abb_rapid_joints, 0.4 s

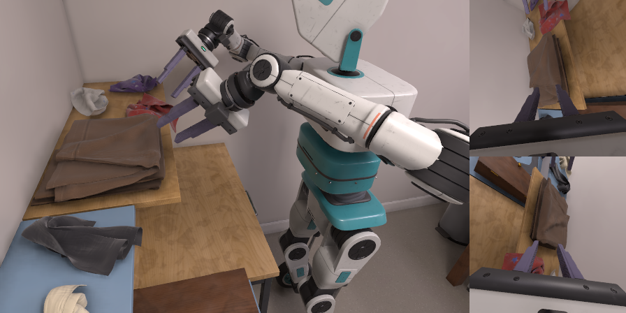R joints 98 49 -65 111 -102 71 -39, 561 -116 1251, 68 43 -59, 64 3 77, 49. L joints 132 56 -107 112 -88 51 -39, 558 154 1254, 70 -40 -59, -64 0 -77, 43. Torso joints 402. Base. Camera 546 756 1575, -18 -81 -55, -98 20 3
T_ROB_R: MoveAbsJ [97.5,49.0,-64.7,110.8,-102.1,70.9,-39.0], vmax, fine, tool0;
T_ROB_R: g_MoveTo 49.4;
T_ROB_L: MoveAbsJ [132.4,56.4,-106.9,112.4,-88.0,50.7,-38.9], vmax, fine, tool0;
T_ROB_L: g_MoveTo 43.0;
Set_torso [402.3];
Set_base [0.0,0.0,0.0];

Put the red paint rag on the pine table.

T_ROB_R: MoveAbsJ [107.7,43.4,-68.4,99.1,-98.5,85.2,-41.0], vmax, fine, tool0;
T_ROB_R: g_MoveTo 57.0;
T_ROB_L: MoveAbsJ [138.7,38.9,-105.0,101.3,-83.6,66.4,-28.8], vmax, fine, tool0;
T_ROB_L: g_MoveTo 49.0;
Set_torso [401.3];
Set_base [0.0,-0.1,0.0];
